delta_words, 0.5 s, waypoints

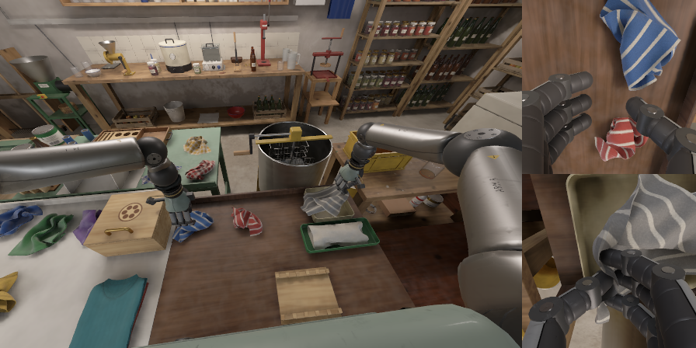R 391 646 517, 1 100 0, -99 1 -12, 0, tips 0 -5 143, 23 2 145, 0 12 148, -23 0 144. L -280 594 342, 0 100 -1, -10 1 99, 32, tips 0 26 145, 23 -24 147, 0 -24 146, -23 -24 147. Base. Camera 780, 0 73 69, 100 0 0

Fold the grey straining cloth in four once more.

R right 13 down 16 away 1 tipaway 0t500507497i500500500m500490496r500500500 L right 0 open 1t500500500i500500500m500500500r500500500 B500500500
